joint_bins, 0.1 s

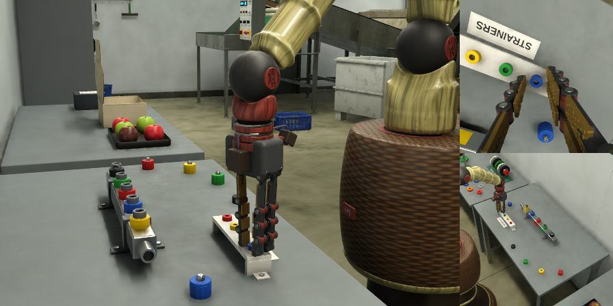R joints -29 -3 84 50 0 49 0, 516 265 875, -1 -1 -100, -47 88 0, 32. Torso joints 252. Camera 788 1126 1242, -25 -94 -23, -97 26 0

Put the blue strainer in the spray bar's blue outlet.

128 126 129 129 128 126 128 26 128
